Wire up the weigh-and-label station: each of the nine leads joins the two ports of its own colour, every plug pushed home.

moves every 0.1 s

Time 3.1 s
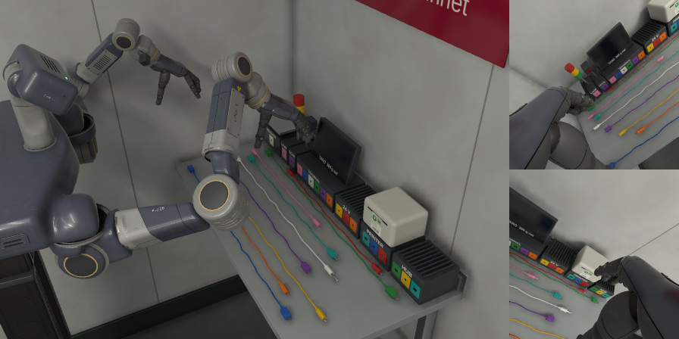C534 R510663530500600500595500532096t515488623i521606624m504606625r487607622l472604602e478651453 L437671608500600500405500468096t515512623i521394624m504394625r487393622l472396602e353665624

R499499498 L499499498
Re501504502
Re503510507
Re504515510
hold
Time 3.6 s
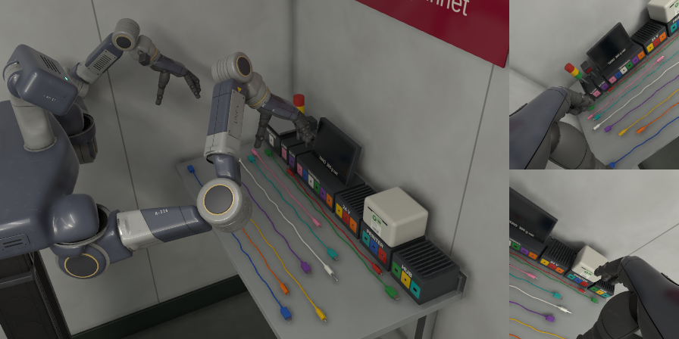C534 R509663530500600500595500532096t515488623i521606624m504606625r487607622l472604602e479654455 L437671607500600500405500468096t515512623i521394624m504394625r487393622l472396602e353665624

hold
hold
hold
B506497505
B517492513
R502501499 L502500499 B529487522
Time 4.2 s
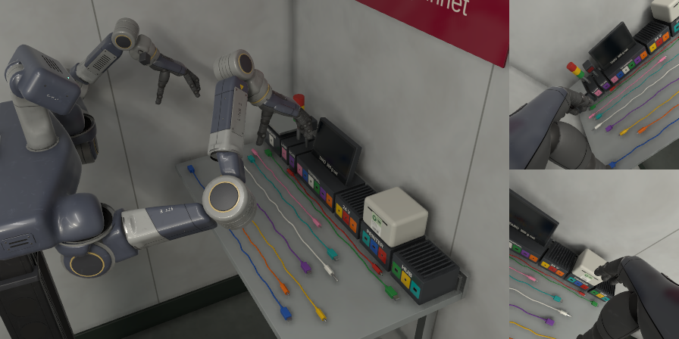C534 R512662533501600500594499534096t515488623i521606624m504606625r487607622l472604602e483655457 L437671609500600500406500466096t515512623i521394624m504394625r487393622l472396602e354665623

B538484528
B545481533
B550479537
B550478538
B547480536
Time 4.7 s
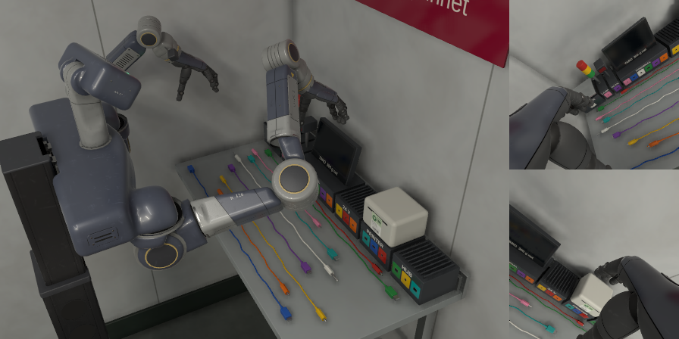C534 R536663550500600500589501546096t515488623i521606624m504606625r487607622l472604602e514655471 L452671616500600500412499453096t515512623i521394624m504394625r487393622l472396602e365665618

B542482532
B534486526
B523490518
B512495509
hold
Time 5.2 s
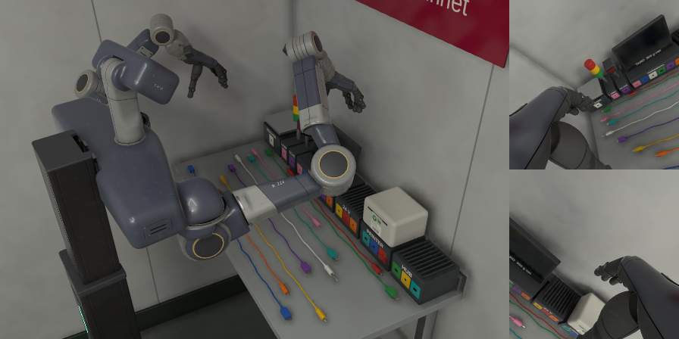C534 R546663561500600500585501553096t515488623i521606624m504606625r487607622l472604602e533654482 L458671620500600500415499447096t515512623i521394624m504394625r487393622l472396602e371665616

hold
hold
hold
hold
hold
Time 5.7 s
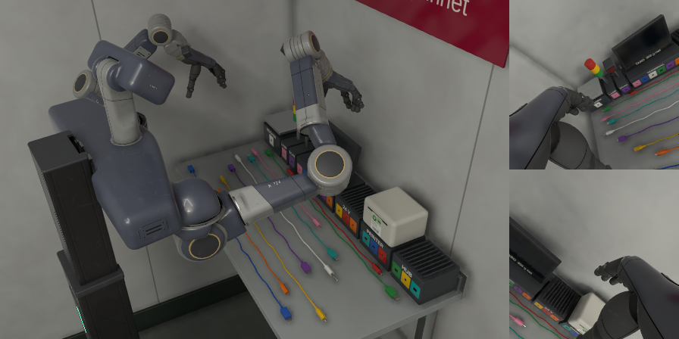C534 R546663561500600500585500553096t515488623i521606624m504606625r487607622l472604602e532655482 L457671620500600500415500447096t515512623i521394624m504394625r487393622l472396602e372665616

hold
hold
hold
hold
Lm500502500
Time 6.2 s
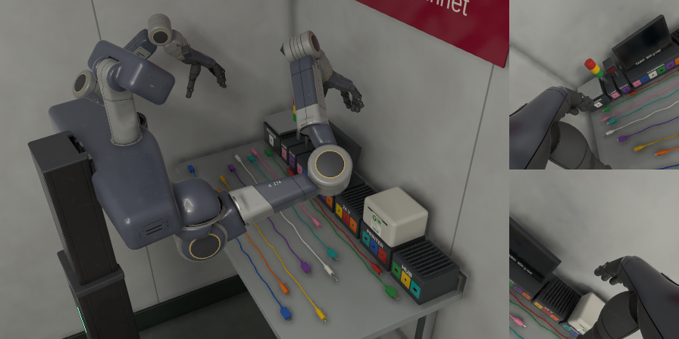C534 R545663561500600500585500553096t515488623i521606624m504606625r487607622l472604602e533655482 L457671620500600500415500447096t515512623i521394624m504394625r487393622l472396602e372665616

Li498500500m500519499r500511501l500502501
Li496500500m500544485r500542494l502524507
Li495500500m501556462r502564467l506554496
Lm502543456r503552448l507562468
Li498500500m502519468r502525453l504539454
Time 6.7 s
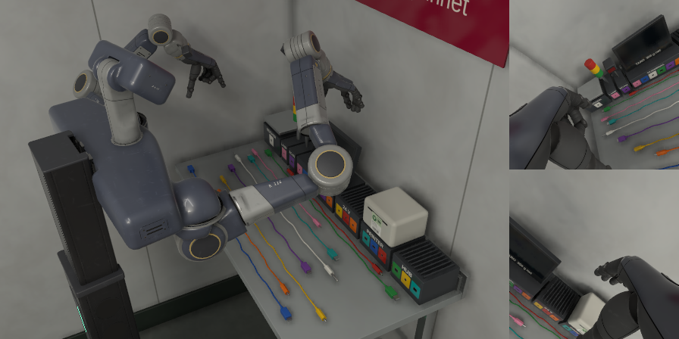C534 R545663561500600500585500553096t515488623i521606624m504606625r487607622l472604602e533655482 L457671620500600500415500447072t515512623i516396624m505455586r490459582l478458588e372665616

Lr501504475l502513465
Lm501501494l501500485
Lm500500495r500500497l501500497
Rm500498500 Ll501500498
Ri498500500m500481499r500489501l500498501 Ll500500498
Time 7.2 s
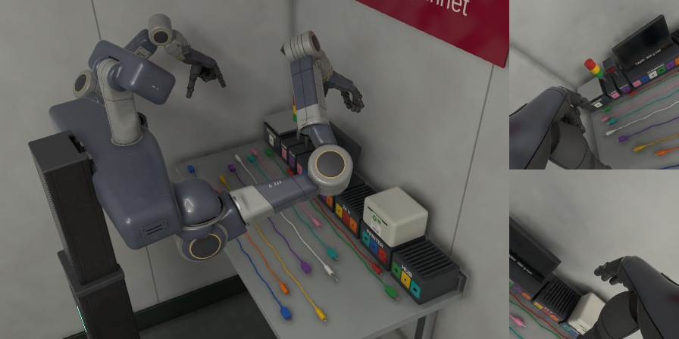C534 R546663561500600500585500553096t515488623i521606624m504605625r487606622l472604602e533655482 L457671620500600500415500447072t515512623i516395624m506456575r490460567l479461563e372665616

Ri496500500m500456485r500458494l502476507
Ri495500500m502444462r502436467l506446496 Ll500500498
Rm502457456r503448447l507438468
Ri498500500m502481468r502476454l504461454
Rr501496475l502487462
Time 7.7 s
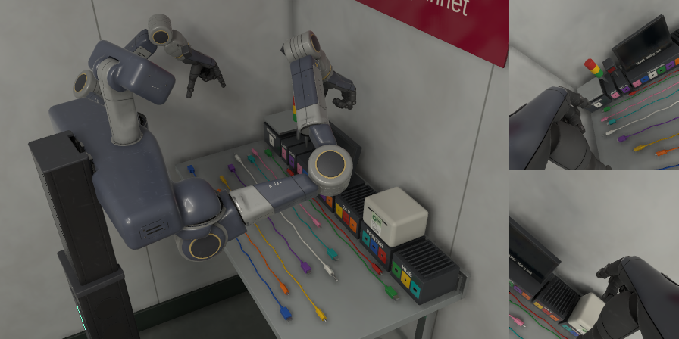C534 R546663561500600500585500553071t515488623i516604624m506544580r490540571l478538570e533655482 L457671620500600500415500447072t515512623i516395624m506456574r490460566l479461560e372665616

Rm500499494r500500493l500501483
Rm500500495
Rr500500498l501500498e500507506
Re500517514
Re499523519
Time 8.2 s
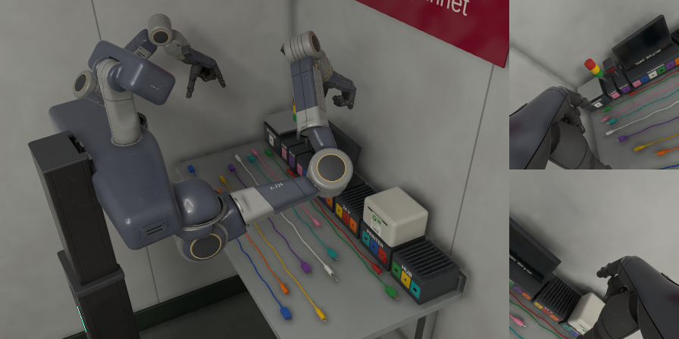C534 R546663561500600500585500553072t515488623i516605624m506544574r490540566l479539560e533658485 L457671620500600500415500447072t515512623i516395624m506456574r490460566l479461560e372665616

Re497523521
Re495523521
Re493521522
hold
hold
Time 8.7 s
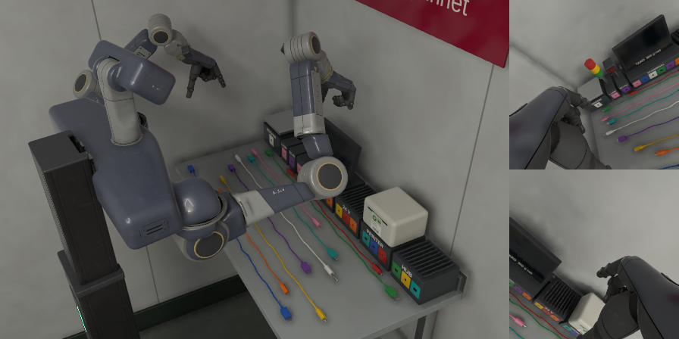C534 R545663561500600500585500553072t515488623i516605624m506544574r490540566l479539560e530669495 L457671620500600500415500447072t515512623i516395624m506456574r490460566l479461560e372665616

hold
R500501497t500503501i500497501 L505506500503504499500t500497501i500503501
R501504495499500499500t500511501i499489501 L510514504506509498500t500489501i500511501
R502507494t500511501i499489501e504502492 L516524509509514498500t500489501
R503508494498500499500t500512500i500487500e505499489 L522532512511519497500t500488500i500513500
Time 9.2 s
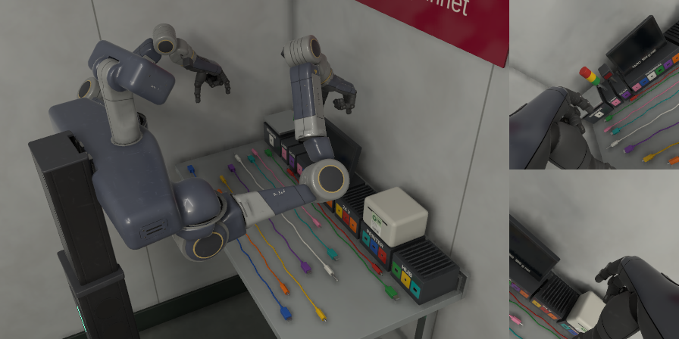C534 R546665560501600498585500553056t515498624i515594625m506544574r490540566l479539560e531669493 L463679624503600510408506462056t515502624i516405625m506456574r490460566l479461560e373672618

R504510492498500498500t500511500i500488500e506500486 L526538513513523496500t500489500i500513500
R503512490498500498500t500513500i500487500e506500486 L528541514515525495500t500487500i500514500
R504514488497500498500t500514500i500487500e507500481 L528542515516526494500t500486500i500513500
R505515487496500498500t500512500i500488500e506499482 L528542516516526494500t500488500i500512500
R505518487496499498500t500510500i500488500e506500480 L528543517516525495500t500490500i500512500e510540492
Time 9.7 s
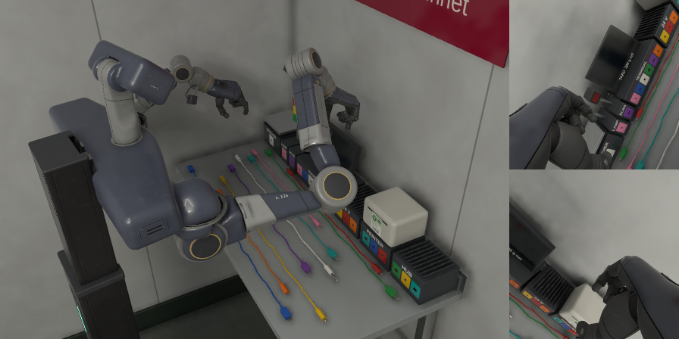C534 R549673554505600492585500553028t515516624i515575625m506544574r490540566l479539560e535669484 L479702633522593530403519512028t515484624i516425625m506456574r490460566l479461560e377697616

R506519486496499497500t500509500i500488500e506500479 L528543517516525495500t500491500i500511500e512535491
R507520485496500497500t500509500i500488500e505499478 L528542517516526495500t500491500i500511500e516532492
R506520485496500497500t500510500i500495500e504498479 L528543517516526495500t500490500i499504500e519528493
R506520485496500497500t500509500i500495500e503497479 L527543517516525495500t500491500i500504500e523523496
R506520485496500497500t500505498i501493498m500500499l500500499e502497480 L527543517516525495500t500498499i500504499l500499499e527518498
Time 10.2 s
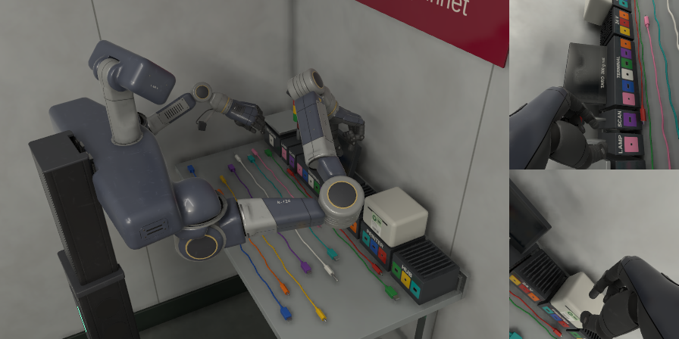C534 R553684547511598484585499553009t515530624i515563625m506544574r490540566l479539560e537668472 L496726643547579539422516561009t515470624i515436625m506456574r490460566l479461560e386713612

R506520485496500497500t500502500i500497500m501500500e502502484 L527543518516526495500t501491497i502514496m500500498r500499498l500500498e532513501
R507520486496500497500t500505499i500495499m500500499e502507487 L527542519516526495500t500498499i500502499m500500499r500499500l500500499e537508504
R507521486495500497500t501515496i502488496m500500498r500501498l500501498 L527543518516524495500t501488497i501508497m500500498r500500498l501500498e540503505
R506520485495500497500t499500500i500499500m500500501r500501500l500500501 L525543516514521496500t501482494i502513494m500500497r500500497l501500497
R506520485496500497500t499497501i499505501m500500501l500500501 L518539511509513498500t499504501i499495502m500500501r500500501l500500501
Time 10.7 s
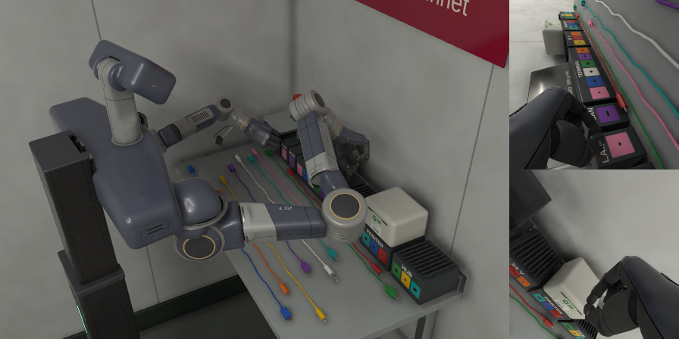C534 R557696539517596476585499553000t515537623i517554624m506543573r490540565l479539559e538671464 L511749653569565532457502590000t516459621i517448621m506456571r490460563l479461557e406716614

R506520485496500497500r500500501 L510535506504505499500t500498500i500501500m500500501r500500501l500500501
R505520485496499497500t500497501i499505501 L505529503t499508503i498491503m500500503r500500503l500500502
R506520485496499497500 L502524501i499494502r500500501
R507521485495500497500 L501518500
R506521486495500497500 L499513499
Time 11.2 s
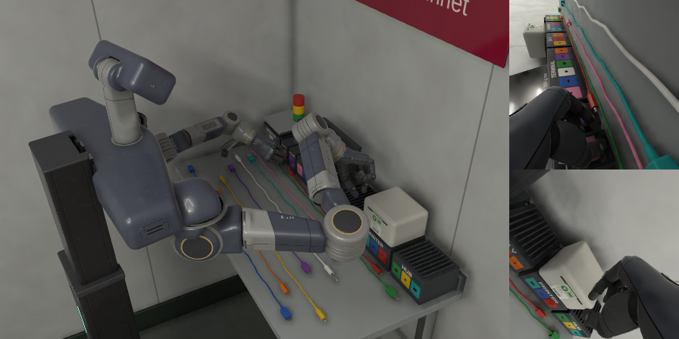C534 R561707531522592468584499554005t515532624i515561625m506544574r490540566l479539560e538677458 L514763654570564532459500591004t515467624i516439625m506456574r490460566l479461559e414719612

R506521486496500497500e499505490 L494508497
R506520485496500497500 L489503495e489503499
R506520485496500497500 L486500493
R506520486496500497500 L485500492
R506521486496500497500 L485500492
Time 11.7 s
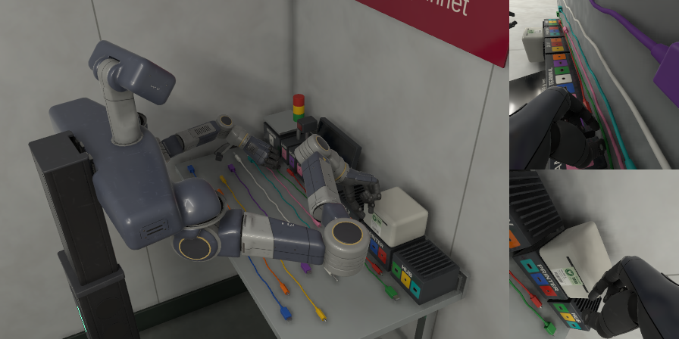C534 R565719523527588461584498554005t515532624i515561625m506544574r490540566l479539560e537681452 L508765651570564532458500591005t515467624i515439625m506456574r490460566l479461559e408722610

R506521486495500497500 L486498493
R507520486495500497500 L490490495
R507520486496499497500 L495481498500499500500
R506521486496499496500 L498480502500491500500
R506521485496500496500 L500483505499482501500
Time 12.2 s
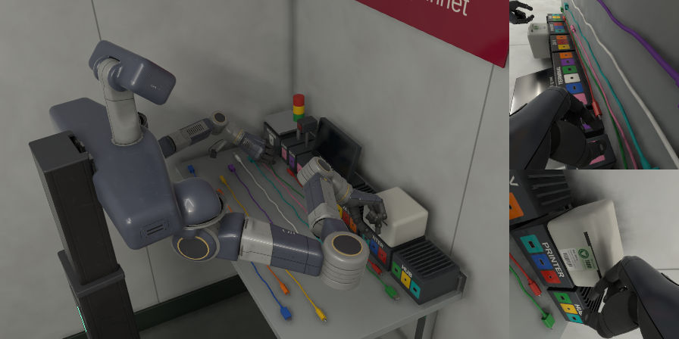C534 R569730516533582453584498555005t515532624i515561625m506544574r490540566l479539560e536685447 L504758651566565538450500587005t515467624i515439625m506456574r490460566l479461559e402724608

R506521485496500497500 L499488507498475501500e483506492
R506521486496500497500 L499492508498471500500e483505492
R506520486496500497500 L499493509498470500500e488505493
R506519486496500497500 L499493509498470500500
R506519488496500497500 L500494509498470500500
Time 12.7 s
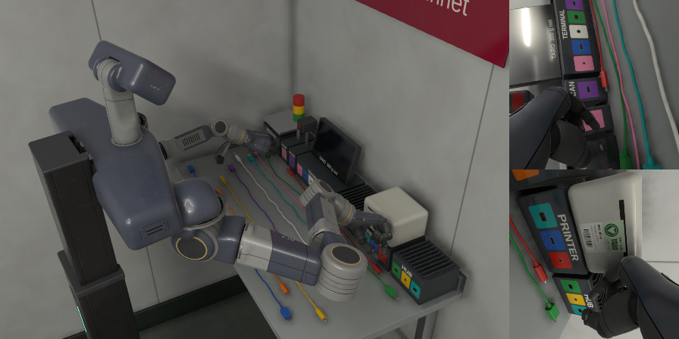C534 R573742508537576447583498555005t515532624i515561625m506544574r490540566l479539560e534690443 L503754657537567564412502548005t515467624i515439625m506456574r490460566l479461559e394727604

R505517489496500497500 L500493509498470500500
R504514490497500498500 L500493510498469500500
R503512491498500498500 L499494511498469501500
R503510492498500499500 L499495510498471501500
R502508493498500499500 L499495509499475500500
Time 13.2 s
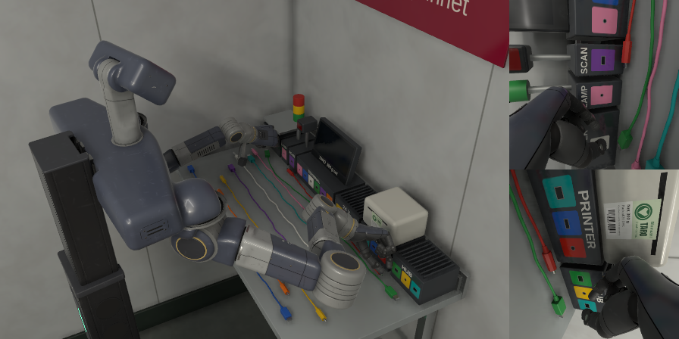C534 R575749503539572443583498555005t515532624i515561625m506544574r490540566l479539560e533693441 L502751663499570572400503496005t515467624i515439625m506456574r490460566l479461559e405732600

R501506495 L498497507499481500500
R500504497499500499500 L498498505499487501500
R500502498 L498499502500493501500
L499499501
L499500500
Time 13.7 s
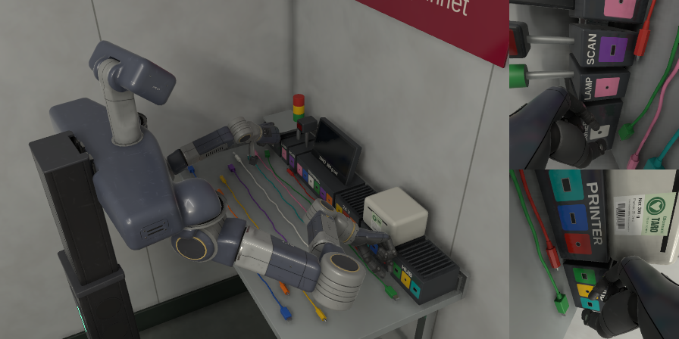C534 R576750502540571442583498555005t515532624i515561625m506544574r490540566l479539560e533694441 L502750665487570570402502479005t515467624i515439625m506456574r490460566l479461559e412732600

hold
hold
hold
L498499499
R499498499
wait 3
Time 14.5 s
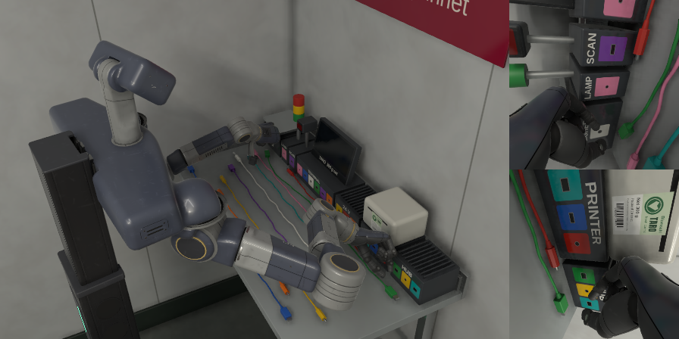C534 R576750502540571442583498555005t515532624i515561625m506544574r490540566l479539560e533693441 L501750665487570570402502480005t515467624i515439625m506456574r490460566l479461559e412732600

R500508501 L500508498499503500500
R501517503 L501517498499506500500
R502525504500499500500 L502524498500508500500
R503528504e498513509 L503527499500508499500
R502524501e499508507 L501524500
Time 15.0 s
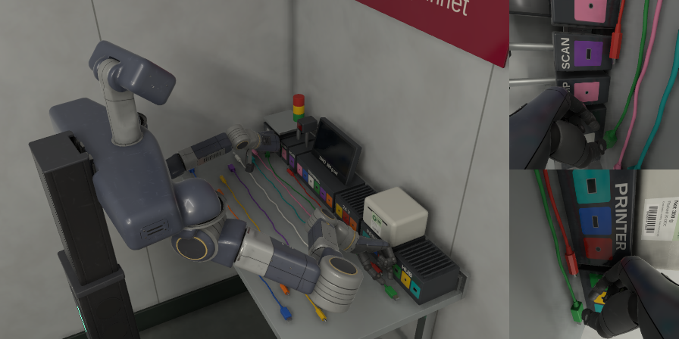C534 R577760504540571442583498556005t515532624i515561625m506543574r490540566l479539560e532698444 L503760665494571570401502490005t515467624i515439625m506456574r490460566l479461559e409734597

R501516498 L500516501500502500500
R501508497 L500508501
hold
hold
Rt501504500i501496500 Lt501495500i501504500
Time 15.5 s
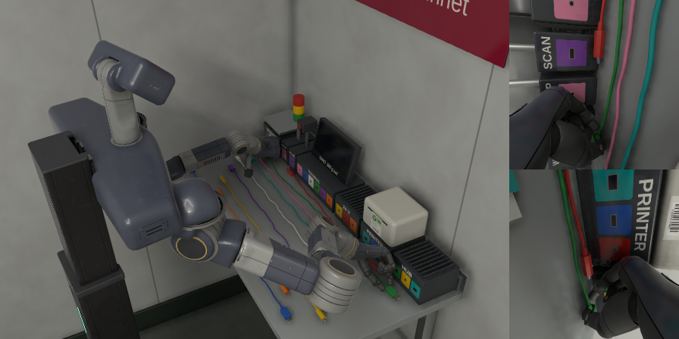C534 R577764503541571442583498556005t514532624i515561625m506543574r490540566l479539560e532700444 L503764665496571571400502492005t514467624i515439625m506456574r490460566l479461559e409735597

hold
Rt501505500 Li501505500
Rt501504500i501495500 Lt501496500i501506500
Rt500504500i500494500 Lt501496500i501507500
Rt500504500 Lt500496500i501508499
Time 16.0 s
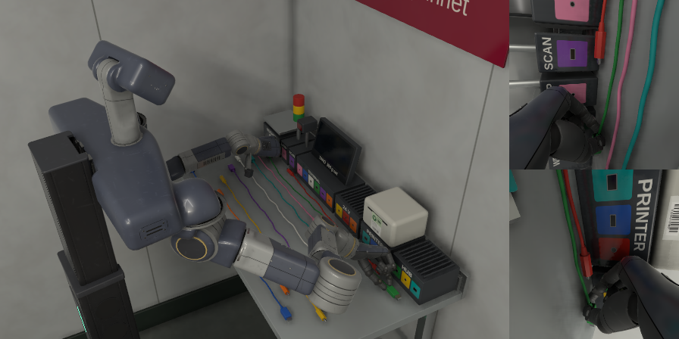C534 R577764503541571442583498556000t515538624i516558626m506543573r490540566l479539560e532700444 L503764665496571571400502492000t515462624i516442627m506456574r490460566l479461559e409735597

R500501499t500504500i501492499 Lt500500499i501506499
Rt501502499i501494498 Lt500495498i501510497m500500498r500500499l500500499
Rt501506498i502491497m500501498r500500498l500500498 Lm500500497r500500497l500499498
Rt501507498i502491497m500500497r500500497 Lm500500497l501500497
Ri501493498m500500497l501500497 Lm500500497r500500497l501499497
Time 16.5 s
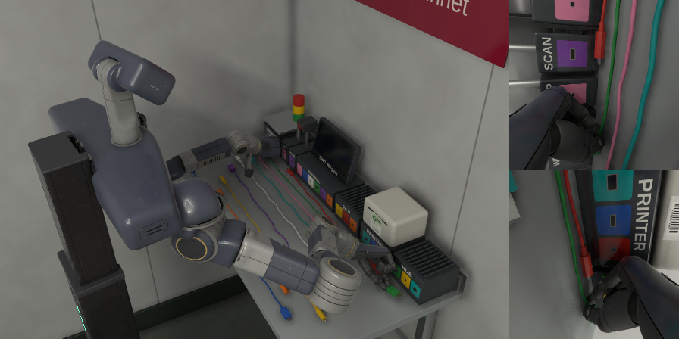C534 R577764503541571442583497556000t514537625i517553626m506543572r490540564l478539558e532700444 L503764665496571571400502492000t515462624i516444627m506456572r490460564l478461557e409735597

Rm500500497r500500497 Lm500500497r500499498
Lr500499498
Rr500501498l500501498
hold
R497496499 L497497498
R493489500500499500500 L494490494499501500500
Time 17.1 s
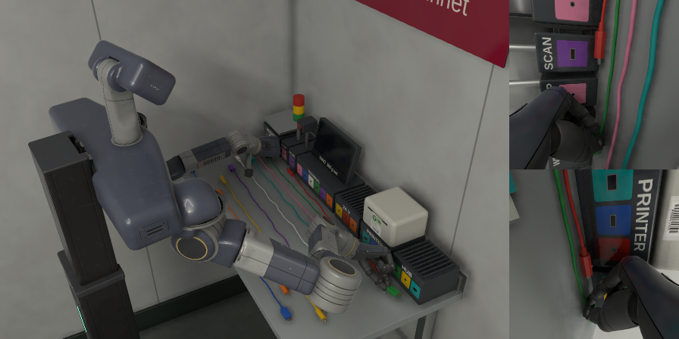C534 R577764503541571442583498556000t514537625i516553626m506543569r490541561l479540555e532700444 L503764665496571570400502492000t515462624i516445626m506456569r490459561l479460555e409735596

R487477501500494500500 L491478488500505500500
R480467502500488500500 L486467481500510500500
R479467501500482500500e499476477 L483465470500515500500
R484478498500478500500e496474471 L482473458500520501500e469500494
R490489495499477500500 L483481449500523501500e467501490
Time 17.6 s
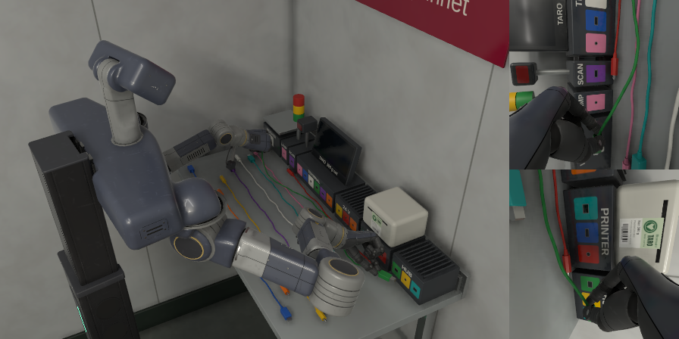C534 R569750505554571455566498575000t514537625i516553626m506543569r490541561l479540555e531690433 L496750652511571570401502514000t515462624i516445626m506456569r490459561l479460555e397736594

R493495494499476500500 L484487445500524501500
R494497493500476501500 L487490444500525501500
R494497493500476501500 L491491444500525500500
R494497493500476500500 L500494446499524500500
R494498493500476500500e482475476 L514498449499523501500
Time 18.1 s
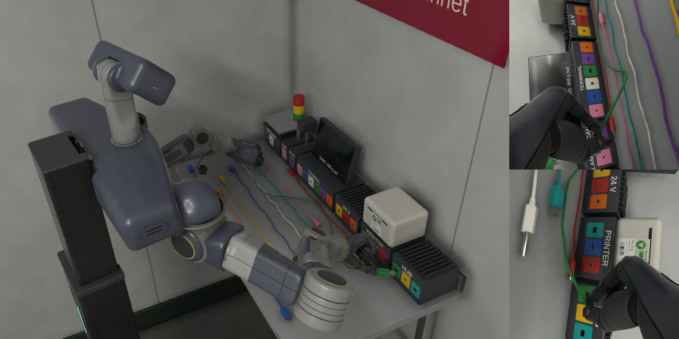C534 R566748502569570482526499597000t514537625i516553626m506543569r490541561l479540555e522678415 L492744622541570558417501556000t515462624i516445626m506456569r490459561l479460555e384737587

R495498493500476500500 L528501454500522501500
R496498494500476501500 L538504460500520501500
R496498494500476501500 L543506466500518500500
R496499494500476500500 L546508469499517500500
R500505497500478500500 L542512478500516500500
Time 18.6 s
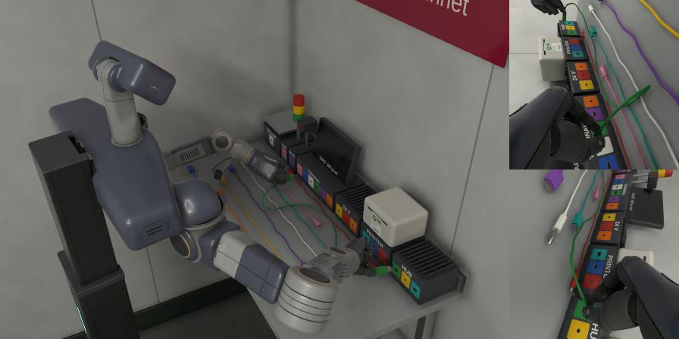C534 R564748500570570513481500598000t514537625i516553626m506543569r490541561l479540555e513667407 L514747600558571540443500582000t514462624i516445626m506456569r490459561l479460555e398732599

R509514502500481501500 L534518491500513499500
R513519505500486501500 L524520501500510499500
R512518506500491501500 L516518505500507500500
R507511504500495500500 L508511505500504500500e509496504
R502504502 L502504502e503497502
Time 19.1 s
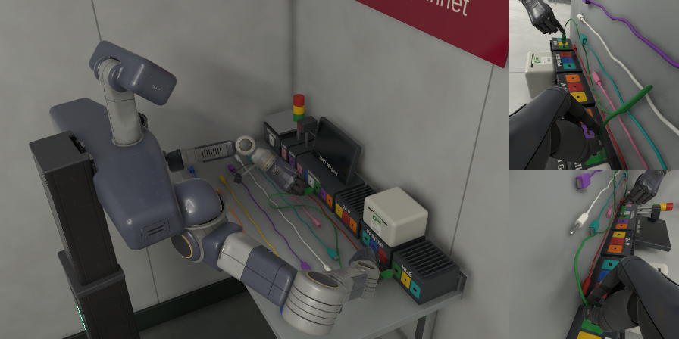C534 R570756502564571529459500591000t514537625i516553626m506543569r490541561l479540555e517673410 L527756598564571529458500591000t514462624i516445626m506456569r490459561l479460555e410728604

L499500500500500499500e500499501
hold
hold
hold
hold
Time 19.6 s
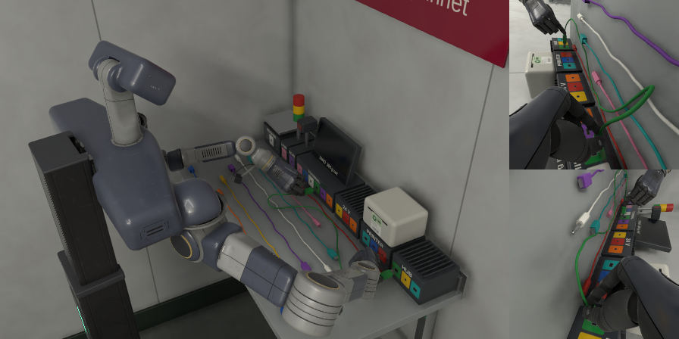C534 R570756502564571529459500591000t514537625i516553626m506543569r490541561l479540555e518674410 L527756598564571529458500591000t514462624i516445626m506456569r490459561l479460555e410728604

R500499500
hold
R499499501
hold
hold
R497498499499501500500 L496500501496500493500
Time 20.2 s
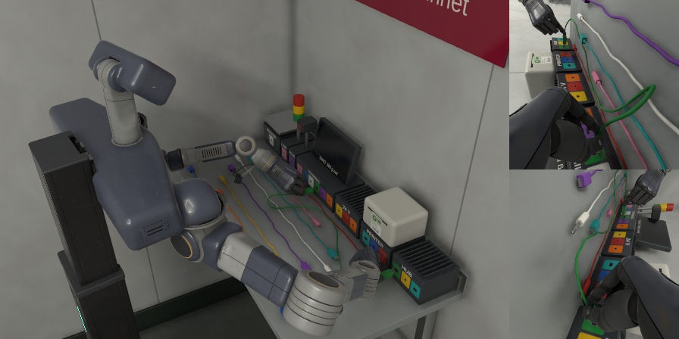C534 R570756503564571529459500591000t514537625i516553626m506543569r490541561l479540555e518674410 L527756598564571529458500591000t514462624i516445626m506456569r490459561l479460555e410728604

R495497499 L494501501493501487500
R495497500499501500500 L494500501494500490500
R498498500 L498499501497500495500
R505499503 L505500503
R511500505 L511500505
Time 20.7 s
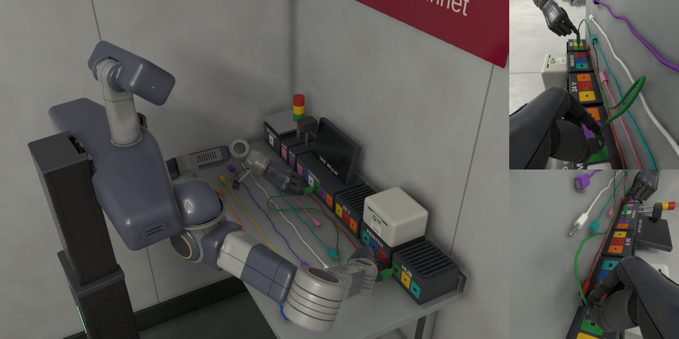C534 R570755503565571527460502592000t514537625i516553626m506543569r490541561l479540555e519672411 L527756599574563523460513591000t514462624i516445626m506456569r490459561l479460555e406734598

R512500505 L511499506
R511500504 L510499507
R513500504 L511499510
R515501505 L514500513
R517501505 L516501516
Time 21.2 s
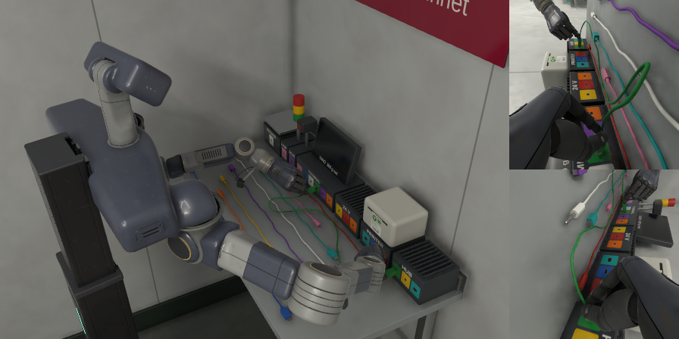C534 R574755505564572528459501591000t518537625i517552626m506543569r490541561l479540555e522672415 L530756599573565521461514591000t522459623i516443627m506456569r490459561l479460555e411732600

R520502505 L517502519
R519503505 L515503520
R515503502 L511503519
R505503500499502498500 L501504513
R495502498 L492503506m500500499e486504497
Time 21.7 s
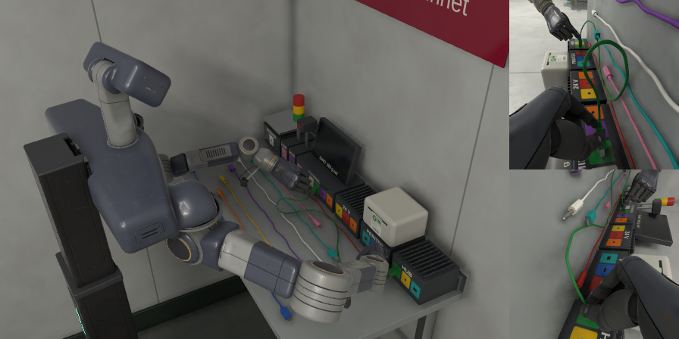C534 R575755505564572527460501591000t518538625i517552626m506543569r490541561l479540555e522672416 L532756599574564521462514592000t517457623i514433628m506456569r490459561l479460555e413732600

R494501498 L493502505
Lt500498500
hold
hold
hold
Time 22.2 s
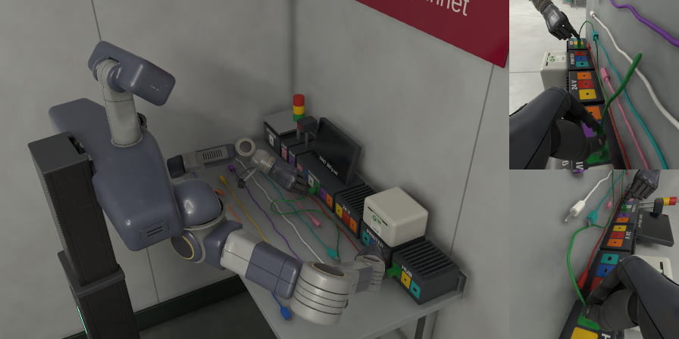C534 R574755505565571527460502592000t515538625i517552626m506543569r490541561l479540555e521672414 L530756599574564522461513591000t515461625i515439628m506456568r490459561l479460555e410732600

hold
R494496499 L499500506
R490492497t501505498i501498499m500500501r500500501l500500501 L497500506
R486487495t500498500i499506501m500500503r500500502l500499502 L496500505
R484484493t500493500i498512501m500500505r500499505l501498503 L496500504
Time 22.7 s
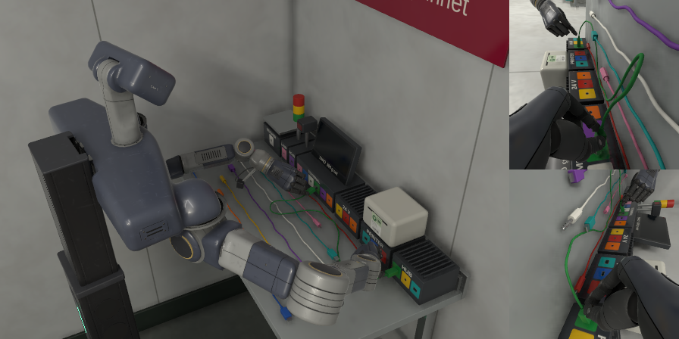C534 R571752503565571527460502592000t515539624i517549625m506543570r490541562l478540556e519668412 L529756599574564523461513591000t514463625i515441627m506456568r490459561l479460555e409733599

R486486494t500493500m500500505l501499503 L496500503i502511497
R489491496r500500502l500500502 L495500502
R494495498r500500501
Rl500500501 Li501506498
L499499499
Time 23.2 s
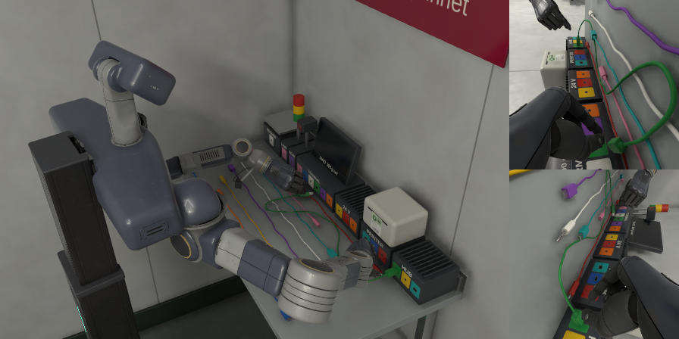C534 R566748501565571527460502592005t515532624i515561626m506543575r490540566l478539559e516664409 L528756600574564523460513591000t515460624i517448626m506456568r490459561l479460555e407733599

L499499499
hold
hold
hold
R499499499
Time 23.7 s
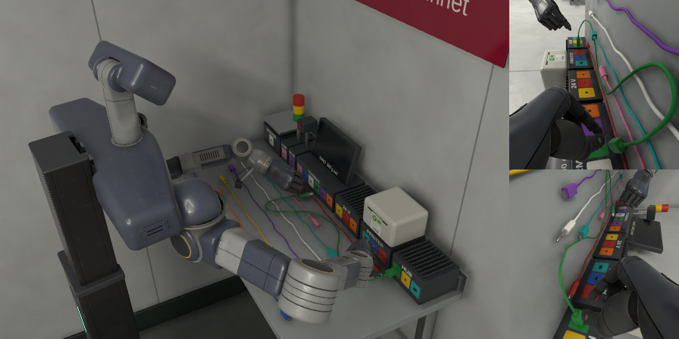C534 R566748501565571527460502592005t515532624i515561626m506543575r490540566l479539559e516664409 L528756600574564523460513591000t515460624i517448625m506456568r490459561l479460555e407733599

hold
hold
hold
L497500502501503500500t500497499i500503499m500500501
L496501504502507501500t500502499i500498500m500500503r500500502l500500502
L495501506504512501500t500507500i499492500m500500505
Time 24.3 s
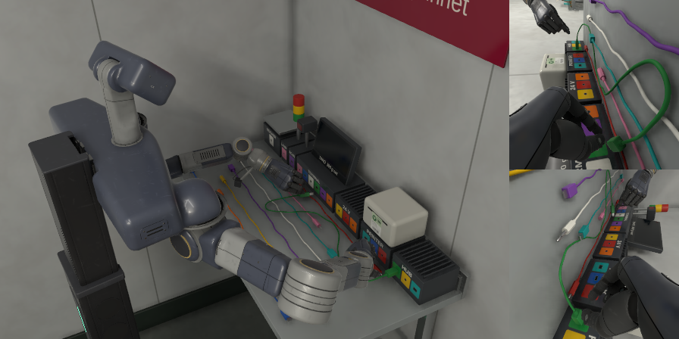C534 R566748501565571527460502592005t515532624i515561626m506543575r490540566l479539559e515664409 L527757601574564521464511593000t515460624i517448625m506456569r490459562l479460556e408732600

L493501507505516501500t500508500i499490500m500500505
L492501508504517501500i499492500r500500502l500500502
L493501508504517501500i499496500
L494502506504513501500r500500502
L496505504502509501500l500501501
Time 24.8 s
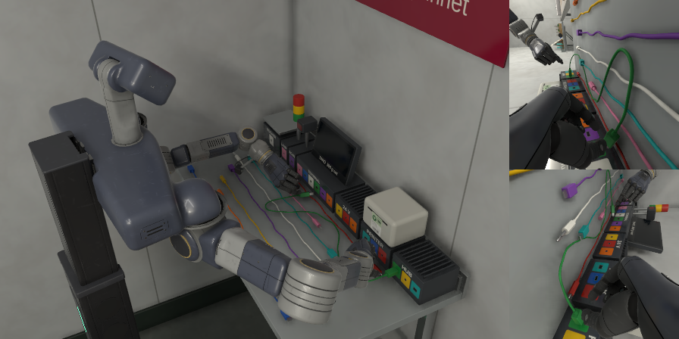C534 R566748501565571527460502592005t515532624i515561626m506543575r490540566l479539559e515664409 L524758604577564504493503600005t515468624i515439625m506456574r490459565l479460559e414726606

L497509502501505500500r500501501e506495504
L498511500
L500511500
L502510500
L501506500
